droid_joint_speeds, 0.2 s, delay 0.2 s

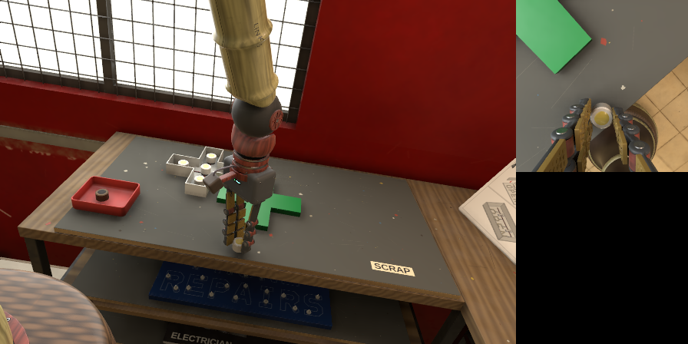R joints 37 16 37 101 0 24 10, 421 -290 45, 1 0 -100, -72 -69 0, 25. Torso joints 288. Camera -134 -265 546, 85 -6 -52, 1 -99 13

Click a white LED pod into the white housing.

[-0.13, 0.02, -0.12, -0.11, -0.01, 0.23, -0.10, 1.00, 0.000]
